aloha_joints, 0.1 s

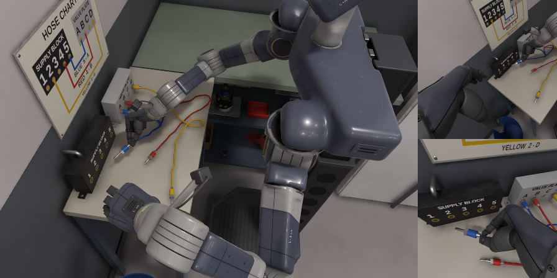R joints 13 53 -74 91 19 -84 113, 534 48 101, 16 51 -85, 82 -54 -17, 0, tips 16 37 125, 17 53 126, 6 45 63, -10 43 56, -22 42 51. L joints 84 67 -37 101 99 -104 -7, 377 369 324, 3 -27 -96, -91 40 -14, 96, tips 15 12 123, 21 -106 124, 4 -106 125, -13 -107 122, -28 -104 102. Torso joints 632. Base. Camera 236 620 909, 4 -61 -79, -99 -13 5
[1.465, 1.174, -0.642, 1.757, 1.723, -1.812, -0.131, 1.00, 0.015, 0.012, 0.123, 0.021, -0.106, 0.124, 0.004, -0.106, 0.125, -0.013, -0.107, 0.122, -0.028, -0.104, 0.102, 0.222, 0.930, -1.296, 1.593, 0.325, -1.461, 1.971, 0.00, 0.016, 0.037, 0.125, 0.017, 0.053, 0.126, 0.006, 0.045, 0.063, -0.010, 0.043, 0.056, -0.022, 0.042, 0.051, 0.632, 0.000, 0.000, 0.000]

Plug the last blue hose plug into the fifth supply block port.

[1.465, 1.174, -0.641, 1.757, 1.723, -1.811, -0.131, 1.00, 0.015, 0.012, 0.123, 0.021, -0.106, 0.124, 0.004, -0.106, 0.125, -0.013, -0.107, 0.122, -0.028, -0.104, 0.102, 0.196, 0.910, -1.243, 1.585, 0.318, -1.547, 2.071, 0.00, 0.020, 0.080, 0.101, 0.025, 0.012, 0.100, 0.006, 0.045, 0.063, -0.011, 0.044, 0.056, -0.021, 0.041, 0.051, 0.632, 0.000, 0.000, 0.000]
